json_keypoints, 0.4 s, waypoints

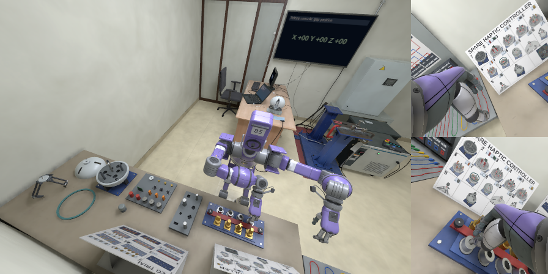R 494 96 91, 6 1 -100, 100 0 6, 2, tips 16 37 124, 24 53 125, 6 56 125, -11 43 56. L 530 354 243, 0 0 -100, -100 0 0, 50, tips 15 -14 124, 24 -80 125, 6 -79 125, -10 -40 66. Base. Camera 961 -102 1000, -75 -21 -63, -31 95 6
{"right": {"points": [486.7, 94.9, 210.9, 483.2, 96.2, 90.5, 505.2, 96.2, 91.8], "thumb": [15.6, 37.5, 123.5], "index": [23.9, 53.2, 124.9], "middle": [6.1, 55.8, 125.1], "ring": [-10.6, 42.9, 56.0]}, "left": {"points": [529.5, 354.5, 363.1, 495.0, 354.1, 243.0, 565.1, 354.2, 243.3], "thumb": [14.6, -14.3, 124.0], "index": [24.1, -79.7, 125.2], "middle": [6.0, -79.2, 125.0], "ring": [-10.2, -40.0, 66.0]}, "base": [0.0, 0.0, 0.000]}

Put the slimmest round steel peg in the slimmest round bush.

{"right": {"points": [486.7, 95.1, 199.9, 482.1, 96.3, 79.4, 506.3, 96.1, 80.9], "thumb": [15.6, 36.4, 123.6], "index": [23.9, 54.3, 125.0], "middle": [6.2, 56.9, 125.1], "ring": [-10.6, 43.0, 56.0]}, "left": {"points": [529.5, 354.5, 363.1, 494.8, 354.0, 242.9, 565.2, 354.2, 243.2], "thumb": [14.7, -14.2, 124.0], "middle": [6.0, -79.9, 125.0], "ring": [-10.2, -39.7, 65.7]}, "base": [0.2, 0.1, 0.000]}
